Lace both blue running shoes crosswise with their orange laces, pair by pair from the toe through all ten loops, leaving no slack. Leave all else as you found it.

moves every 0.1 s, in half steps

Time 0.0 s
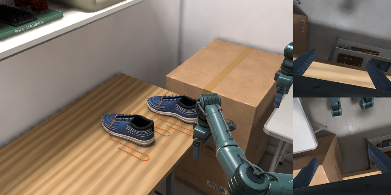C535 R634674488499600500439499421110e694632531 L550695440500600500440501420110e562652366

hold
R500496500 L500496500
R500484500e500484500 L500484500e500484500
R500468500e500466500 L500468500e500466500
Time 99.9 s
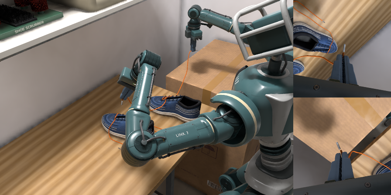C535 R556675607501600501526501403002e622639577 L476652472451582530414449497003e491637387

R417502409500544502500 L561462599540482495500
R417504409500544502500 L564488603532482482500e473474589
R417504409500546500500 L561510607522484469500e478476598
R419504410500546500500 L556526604511490463500e482488596
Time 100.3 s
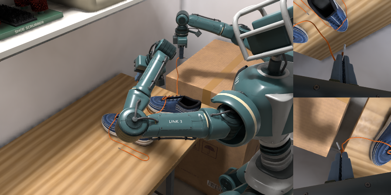C535 R538675588500600501493501400002e609639573 L489648494455579543411463475003e485632406

R425508413500546502500 L542544593494502464500e488500595
R432514416500548502500 L527560584480516468500e492510586
R446522421500552502500 L509576573465530471500
R457530425500554500500 L497584562456540476500
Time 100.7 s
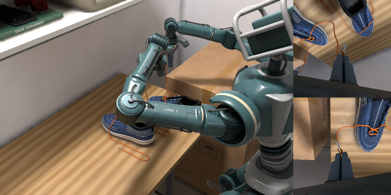C535 R524678569500600500459500409002e596641566 L496660512480592533402483487003e484633426

R470538429500556500500e475514483 L493584550461540479500
R480542431500560500500 L495580538473536479500
R490548433500562502500 L500572522493530480500
R493552438500560502500 L507566507512522480500
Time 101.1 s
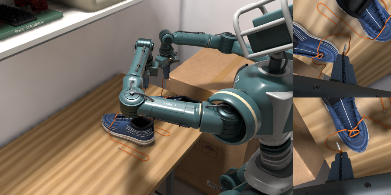C535 R519687554500600500424500435002e592645563 L495677521501599516401499516003e484639438

R495548448500550500500 L512556492532512480500
R497542459500538500500 L518550481545504478500
R497536471500522500500 L521546475553500477500
R499530484 L523540476553500479500
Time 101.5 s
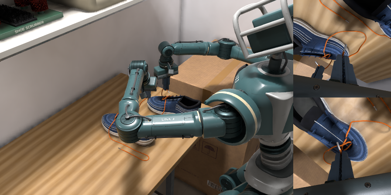C535 R518697545500600500409500459002e591651561 L499689518518588544403509523003e483653419

R499518492 L515524484533500488500
L505506495
hold
L498500502500500500500
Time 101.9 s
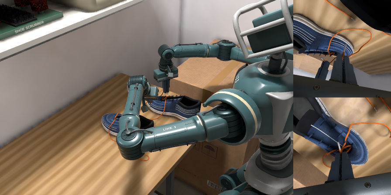C535 R518699544500600500409500459002e590653561 L500691516523579556404511524003e484657409

L498500500
hold
hold
hold
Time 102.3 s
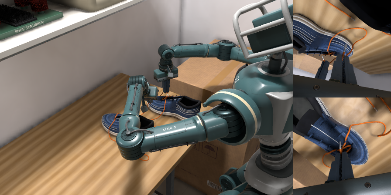C535 R518699544500600500409500459002e590653561 L500691515523579557404511524003e484657409

hold
hold
hold
hold
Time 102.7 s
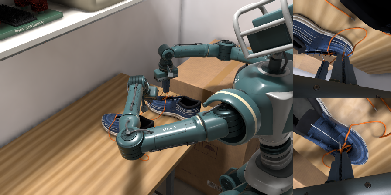C535 R518699544500600500409500459002e590653561 L500691515523579556404511524003e484657409

hold
hold
hold
hold
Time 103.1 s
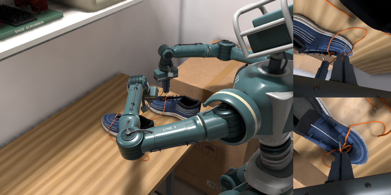C535 R518699544500600500409500459002e590653561 L500691515523579556404511524003e484657409

hold
hold
hold
hold
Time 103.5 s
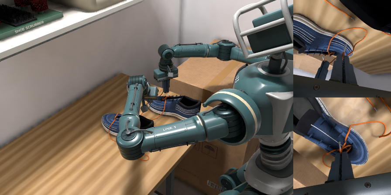C535 R518699544500600500409500459002e590653561 L500691515523579556404511524003e484657409

R499508496498498500500
R497514493494494497500
R498516491494492497500
R497514493496492497500
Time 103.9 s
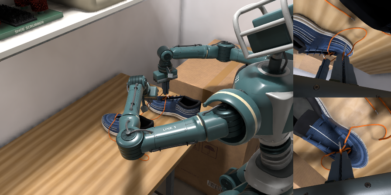C535 R517701543502600497410500456002e590654560 L500691515523579556404511524003e484657409

R499510496498494500500
R500506498
R505502497
R509502494
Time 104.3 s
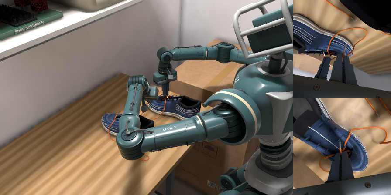C535 R517703542502600496411500454002e590655560 L500691516523579556404511524003e484657409

R508502491
R503504492
hold
R500502498502502500500
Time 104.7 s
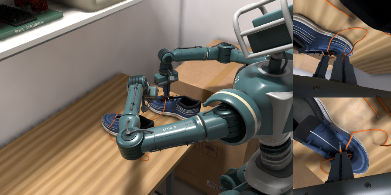C535 R518703541502600496411500454002e590656560 L500691515523579556404511524003e484657409

R502502500511510504500
R504502503523520506500
R503500505529524509500
R503502505531526510500
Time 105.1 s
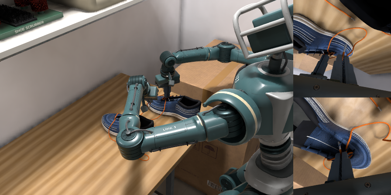C535 R519704541498599510406502465002e591655561 L500691515523579556404511524003e484657409

R506502503531526510500
R504502499531524508500
R504502499531524508500
R505502497527524509500
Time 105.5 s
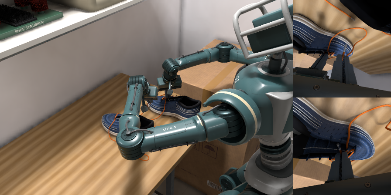C535 R520704542496594533401502484002e588654559 L500691515523579556404511524003e484657409

R505500493515516507500
R504500491500508502500
R503502492480506498500e509502508
R503504494466510498500e516508513
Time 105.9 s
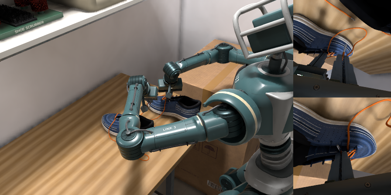C535 R521704540497594534400499493002e588654558 L500691515523579557404511524003e484657409

R503504496458512498500
R503506496460512497500
R501504496476506500500
R500500498492502501500
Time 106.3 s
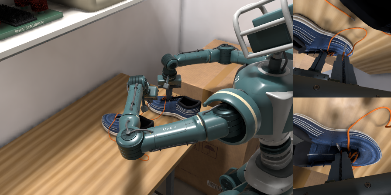C535 R521705539500600509400500501002e591658561 L500691516523579556404511524003e484656409

hold
hold
hold
R500500500500500500510
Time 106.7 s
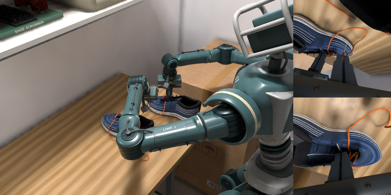C535 R521705539500600509400500501002e591658561 L500691515523579556404511524003e484656409

R500500500500500500506
hold
hold
hold
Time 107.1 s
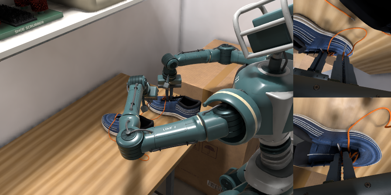C535 R521705539500600509400500501006e591658561 L500691515523579556404511524003e484656409

R500490500
R500482502504498499500
R497482504514492501500
R497490506524486500500
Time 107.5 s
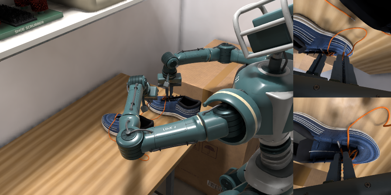C535 R521702540500599513400500498006e591656560 L500691516523579556404511524003e484656409

R497492508528484501500
R497492508528484501505
R497494506518490501500
hold
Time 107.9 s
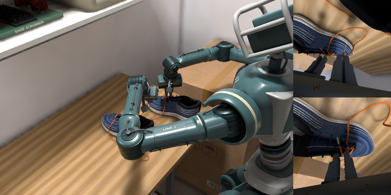C535 R521701541497595531401500488011e589653559 L500691515523579556404511524003e484656409

hold
hold
hold
R501510506508506501500
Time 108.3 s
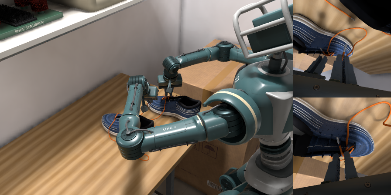C535 R521701541496595532401500488011e589653559 L500691515523579556404511524003e484656409

R500518512514512501503
R500518510510510500500
R499514504504504501495
R500510500
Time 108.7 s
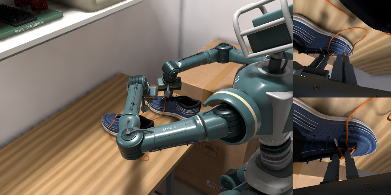C535 R521705543498593538400500494009e587654558 L500691515523579556404511524003e484656409

R500504498500500500486
hold
hold
R502498498
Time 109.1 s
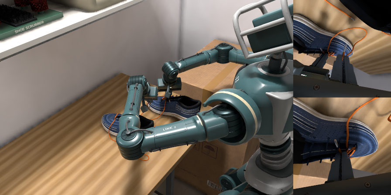C535 R521705543498593538400500494002e587654558 L500691515523579556404511524003e484656409

R503496494496500499500
R502500490484504501500
R502504488469508500500e512510510
R503506486462510499500e518512513
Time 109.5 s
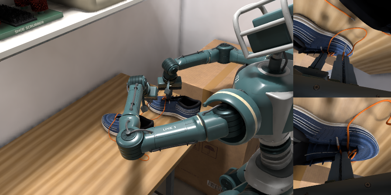C535 R521705540499597523400500498002e589655559 L500691515523579556404511524003e484656409

R503504486462508499500
R502502490476504500500
R500500498492502499510
R500500500500500500507
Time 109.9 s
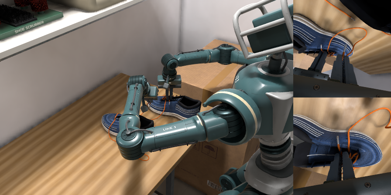C535 R521705539501600509400500501008e591658561 L500691515523579556404511524003e484657409

R500500500500500500500
R500500500500500500497
hold
R500500498500500500505
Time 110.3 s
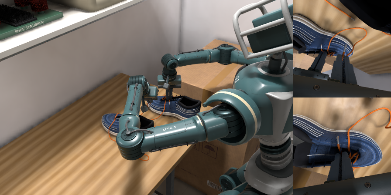C535 R521705539500600509400500501003e591658561 L500691515523579556404511524003e484657409

hold
hold
R500500500
R500492500
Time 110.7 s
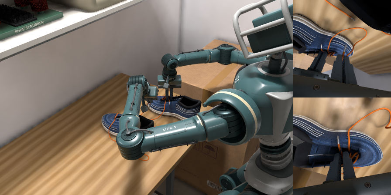C535 R521705539500600509400500501006e591658561 L500691516523579556404511524003e484657409

R500482502504498501500
R499482504514492501500
R497486508524488500500
R494490509528486501500
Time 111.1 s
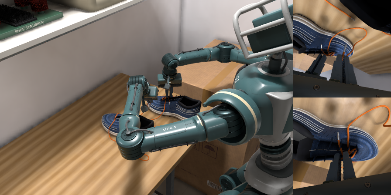C535 R521702540499598521400500495006e590655560 L500691515523579556404511524003e484657409

R497490508526484501505
R499494506518490501500
hold
hold
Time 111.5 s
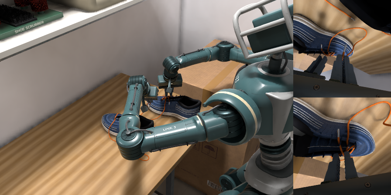C535 R521701541497595531401500489011e589653559 L500691515523579556404511524003e484657409

hold
hold
R504488511500488500500
R509476526498472500503 L502500502500496500500
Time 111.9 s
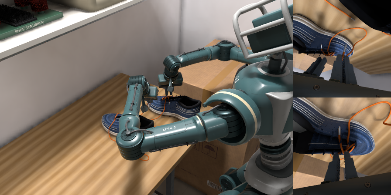C535 R521699542495595531402500483012e589652560 L500691515523579557403511524003e484657409

R515476541498456500500 L504500509494484497500
R519484552500446500500 L507502518487468492500
R520488559500440500500e565482545 L511504527480448488500
R520486559498440500500e568482541 L514504533476434487500
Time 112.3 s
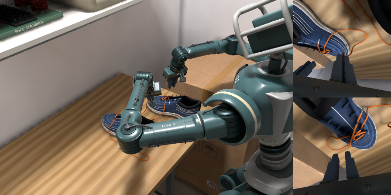C535 R525695554483595526416500445014e601649569 L502692520512584552402518494003e483656415

R520486555498440500500e567494535 L516502535474426485500
R521488551500440500500e562502528 L518504536473424483500
R519492542500438502500e563504524 L518504534473424483500
R515492537497440506500e561502522 L520504532472424485500
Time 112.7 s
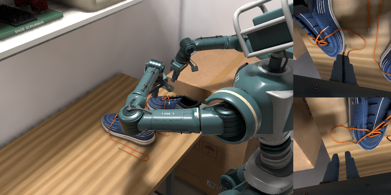C535 R529693564472595515448498414014e615648575 L506693527498593536423522440003e484652433

R511494528496442509500 L520504532472426485500
R508494522495440513500 L522502533473426483500
R508494514493440515500 L523500531474426485500e531482583
R506498509493442515500 L525504529474428485500
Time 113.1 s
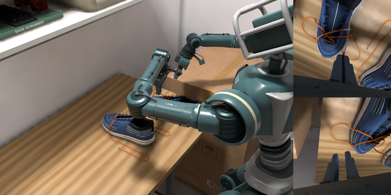C535 R531691568460592496490492401014e626651578 L511693534495599513469511406003e489650453

R505500505493442517500 L523506529478438488500
R505500505492442519500 L524510527484452489500
R507498505492442519500 L522514522489468494500
R508496503493442517500 L521518518494484497500
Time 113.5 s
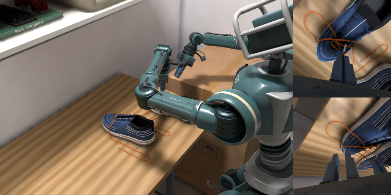C535 R533691569454585473533488406014e632655579 L516696539500600500500500400003e497650466

R509498504493440517500 L519522516498494498500
R508498503493444517500 L518520513
R506498503496466511500 L511512508
hold
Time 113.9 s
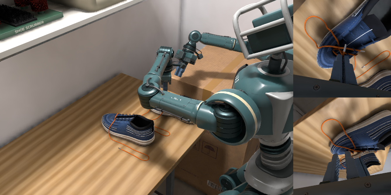C535 R534691570458579456561489422014e630659578 L519699542500600500502500400003e499652469

L500500500
R500500498500500500500
R500500500
hold
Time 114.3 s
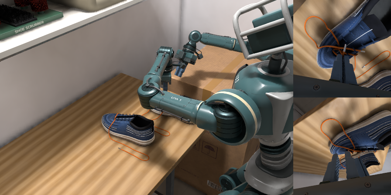C535 R534691570457579456562489422014e630659578 L519699542501600500502500400003e499652469

hold
hold
hold
hold
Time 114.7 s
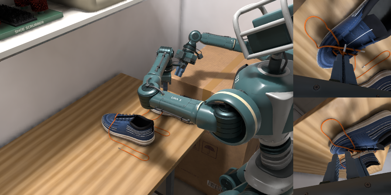C535 R534691570457579456562489422014e630659578 L519699542501600500501500400003e499652469

hold
Re498508502 L500506502499496504500
L499514504499492508500
L499516506501490508500
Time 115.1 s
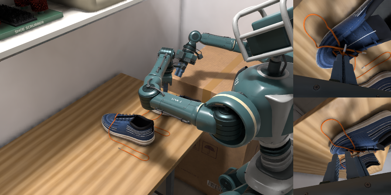C535 R534691570458579456562489422014e630660578 L519701542497600500505500400003e500654470

L499512504501492508500
hold
L502504502500498502500
R500502500 L500500502
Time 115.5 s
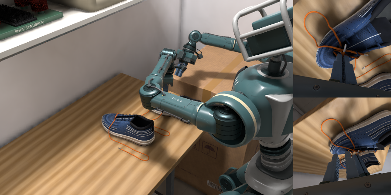C535 R534691570457579456562489422014e630660578 L519703543494600500508500400003e500654470

hold
hold
hold
L502502498499502506500
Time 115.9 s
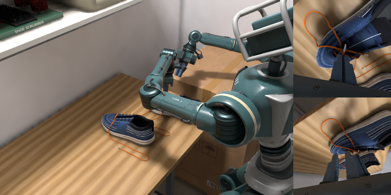C535 R534691570457579456562489422014e630660578 L518703543494600500508500400003e500654470

L504504499498504510500
L507504497
L509502496
L509502496
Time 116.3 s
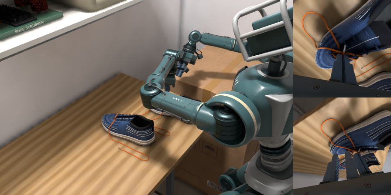C535 R534691570458579456562489422014e630660578 L520703542490599499507500400003e501654471

L508502499
hold
L502502500500498502500
L500502498498488512500
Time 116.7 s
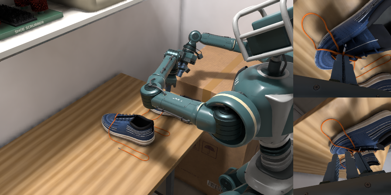C535 R534691570458579456562489422014e630660578 L521704542488599499508500400003e501654471

L501504494496476522500
L501504494493470527500
L501504494493468529500e529484532
L505504495493470527500e531474532
